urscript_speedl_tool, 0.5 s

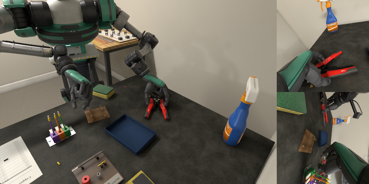R -221 380 492, -8 71 -69, 100 3 -9, 11, tips 15 29 125, 15 64 125, 6 44 74, -10 40 66, -22 39 60. L 84 440 594, 1 95 -30, -100 4 8, 63, tips 15 -8 125, 24 -86 125, 6 -86 125, -11 -43 56, -22 -42 51. Base. Camera 457, 0 54 84, 100 0 0

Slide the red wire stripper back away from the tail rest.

speedl(in_tool([0.048, 0.019, -0.021, -0.31, 0.44, -0.46]), a=5) # right
rq_move(227) # right
set_thumb([0.000, 0.000, 0.000]) # right
set_index([0.000, 0.000, 0.000]) # right
set_middle([0.000, 0.000, 0.000]) # right
set_ring([0.000, 0.000, 0.000]) # right
set_little([0.000, 0.000, 0.000]) # right
speedl(in_tool([0.101, -0.123, 0.038, -0.01, -0.01, 0.07]), a=5) # left
rq_move(127) # left
set_thumb([0.000, 0.000, 0.000]) # left
set_index([0.000, 0.000, 0.000]) # left
set_middle([0.000, 0.000, 0.000]) # left
set_ring([0.000, 0.000, 0.000]) # left
set_little([0.000, 0.000, 0.000]) # left
set_base([0.000, 0.000, 0.000])
